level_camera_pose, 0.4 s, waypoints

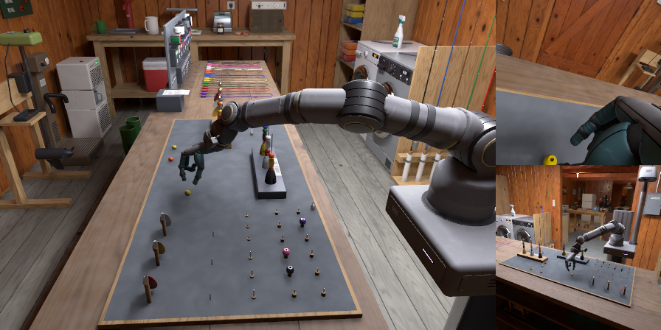R -154 478 830, -16 95 -27, -85 0 52, 14, tips 12 21 105, 13 58 106, 5 37 62. Base. Camera 535, 0 46 89, 100 0 0
R461620458484595473415500552014t500500500i500500500m500500500 B500500500

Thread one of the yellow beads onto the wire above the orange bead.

R460626456484595473415500552014m500500499
